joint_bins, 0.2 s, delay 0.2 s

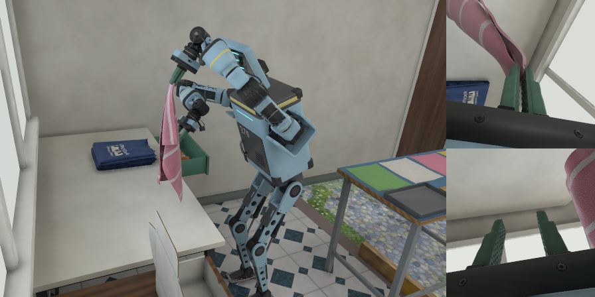R joints 117 48 -95 139 45 -77 84, 460 -127 1066, 71 21 -67, -27 96 1, 42. L joints 149 14 -78 64 90 -104 -33, 546 91 1413, 54 -1 -84, 84 11 53, 5. Torso joints 459. Base. Camera 1002 1477 1769, -41 -82 -40, -90 43 6

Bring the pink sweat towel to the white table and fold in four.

117 125 123 130 100 130 134 97 127 128 129 128 126 129 155 16 128 128 128 128
